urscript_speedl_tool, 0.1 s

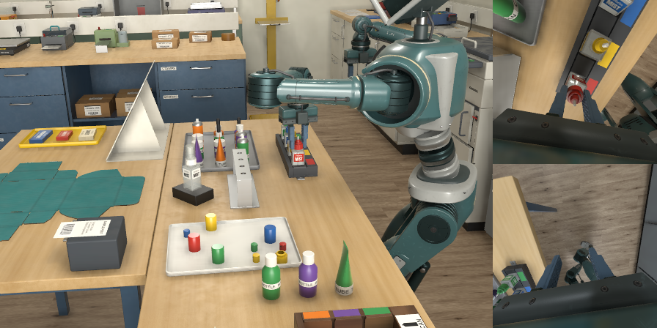R 409 459 2023, 0 100 0, 99 0 15, 52. L 146 556 1604, 0 100 0, 97 0 25, 28. Base. Camera 650, -1 36 93, 100 2 0

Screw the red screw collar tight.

speedl(in_tool([0.000, 0.000, 0.000, 0.00, 0.00, 0.00]), a=5) # right
rq_move(134) # right
speedl(in_tool([0.000, 0.000, 0.000, 0.00, 0.00, 0.00]), a=5) # left
rq_move(160) # left
set_base([0.000, 0.000, 0.00])
